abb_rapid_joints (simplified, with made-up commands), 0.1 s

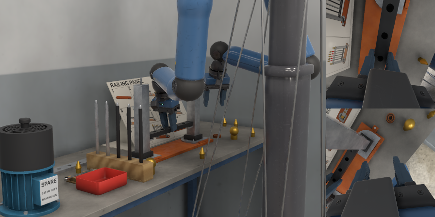R joints -16 -33 139 -19 -95 56, 282 -234 182, 26 -26 -93, -70 -72 0, 56. L joints -37 4 95 12 -90 -52, 382 -71 97, 0 -26 -97, -100 -1 0, 28. Torso joints 717. Base. Camera -693 1417 483, 59 -79 -17, -80 -60 -1
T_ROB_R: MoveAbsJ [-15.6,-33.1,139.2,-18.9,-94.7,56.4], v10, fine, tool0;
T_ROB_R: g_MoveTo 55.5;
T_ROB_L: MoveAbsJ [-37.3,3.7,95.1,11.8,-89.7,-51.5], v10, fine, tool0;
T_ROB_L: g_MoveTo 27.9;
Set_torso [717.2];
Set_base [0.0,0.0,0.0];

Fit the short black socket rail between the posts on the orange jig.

T_ROB_R: MoveAbsJ [-15.7,-33.2,139.2,-18.9,-94.6,56.4], v10, fine, tool0;
T_ROB_L: MoveAbsJ [-37.2,3.7,94.6,11.9,-89.2,-51.6], v40, fine, tool0;
T_ROB_L: g_MoveTo 0.4;
Set_base [-0.2,0.0,0.0];
